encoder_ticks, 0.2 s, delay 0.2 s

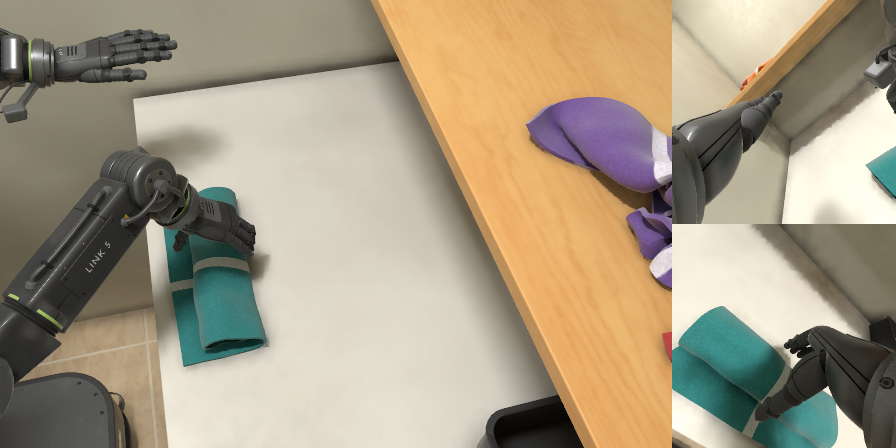R joints 30 -3 -49 76 1 -76 49, 511 64 68, -15 5 -99, 99 3 -15, 81, tips 13 -10 103, 18 89 104, 3 90 105, -10 90 102, -23 88 86. L joints -24 26 -1 134 -8 -37 32, 446 249 212, 61 -1 -79, -79 0 -61, 25, tips 47 -87 63, 22 -121 81, 3 -129 86, -15 -122 82, -33 -103 71. Torso joints 840. Base. Camera 529 -493 851, 17 57 -81, 97 -25 4
2387,2013,1494,2908,2060,1179,2603,81,13,-10,103,18,89,104,3,90,105,-10,90,102,-23,88,86,1778,2347,2037,3577,1961,1630,2416,25,47,-87,63,22,-121,81,3,-129,86,-15,-122,82,-33,-103,71,840,0,0,2048

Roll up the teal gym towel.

2425,2027,1420,2813,2117,1253,2657,80,13,-10,103,18,89,104,3,90,105,-10,90,102,-23,88,86,1777,2346,2038,3576,1960,1630,2415,25,47,-87,63,22,-120,81,3,-129,86,-15,-121,82,-33,-102,72,840,0,0,2048
